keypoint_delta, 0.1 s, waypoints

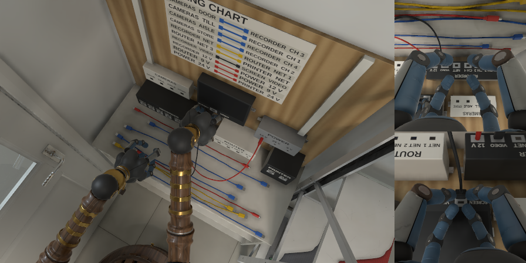R 43 1029 458, 31 75 58, -37 -47 81, 22, tips 0 -24 177, 25 2 178, 0 18 175, -18 0 175. L -193 1125 353, 34 71 61, -86 50 -10, 45, tips 0 32 179, 32 0 179, -1 -33 179, -32 0 179. Base. Camera 1264, 0 93 37, 100 0 0

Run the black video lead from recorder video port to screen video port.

R499500501495492511506507486t500505498i493494497m500500500r500500500 L498499500504498501497503499t500500500i500500500m500500500r500500500 B500500500
